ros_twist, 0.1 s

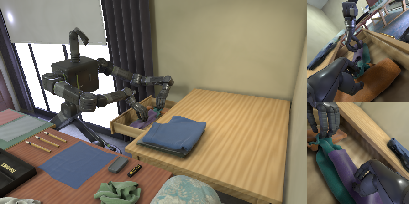R 511 110 707, 1 0 -100, 98 18 1, 16, tips 16 32 124, 21 63 125, 4 64 125, -13 59 122, -28 61 109. L 535 319 720, 1 -20 -98, -3 98 -21, 20, tips 15 -29 124, 21 -65 126, 4 -65 125, -13 -66 122, -27 -67 110. Base. Camera 1313 -963 1413, -50 77 -40, 85 52 -7

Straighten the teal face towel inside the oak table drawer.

right_twist: {linear: {x: 0.000, y: 0.000, z: 0.000}, angular: {x: 0.00, y: 0.00, z: 0.00}}
right_gripper: {position: 0.018}
right_thumb: {thumb_x: 0.000, thumb_y: 0.000, thumb_z: 0.000}
right_index: {index_x: 0.000, index_y: 0.000, index_z: 0.000}
right_middle: {middle_x: 0.000, middle_y: 0.000, middle_z: 0.000}
right_ring: {ring_x: 0.000, ring_y: 0.000, ring_z: 0.000}
right_little: {little_x: 0.000, little_y: -0.014, little_z: 0.000}
left_twist: {linear: {x: 0.001, y: 0.018, z: -0.006}, angular: {x: 0.26, y: 0.00, z: 0.00}}
left_gripper: {position: 0.024}
left_thumb: {thumb_x: 0.000, thumb_y: 0.000, thumb_z: 0.000}
left_index: {index_x: 0.000, index_y: 0.000, index_z: 0.000}
left_middle: {middle_x: 0.000, middle_y: 0.000, middle_z: 0.000}
left_ring: {ring_x: 0.000, ring_y: 0.000, ring_z: 0.000}
left_little: {little_x: 0.000, little_y: 0.000, little_z: 0.000}
cmd_vel: {linear: {x: 0.000, y: 0.000}, angular: {z: 0.00}}
